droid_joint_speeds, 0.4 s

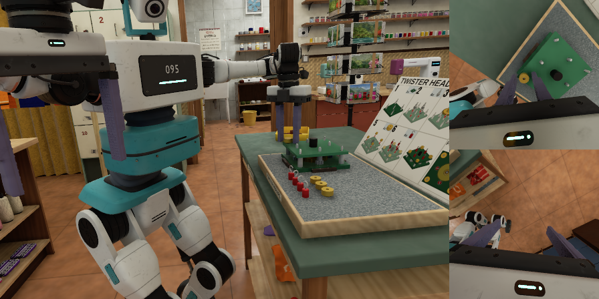R joints -3 109 23 117 -64 98 -147, 330 -386 218, 0 0 -100, 0 -100 0, 128. L joints 87 69 -79 127 -85 97 145, 353 281 99, 0 0 -100, 100 -6 0, 42. Torso joints 275. Base. Camera 707 -564 333, -56 78 -28, 82 57 -6

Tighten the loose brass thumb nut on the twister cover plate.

[0.01, 0.02, -0.01, -0.01, 0.02, 0.00, -0.01, 0.00, 0.14, 0.00, -0.14, -0.01, 0.04, -0.03, 0.17, 1.00, -0.006, 0.000, 0.000, 0.000]
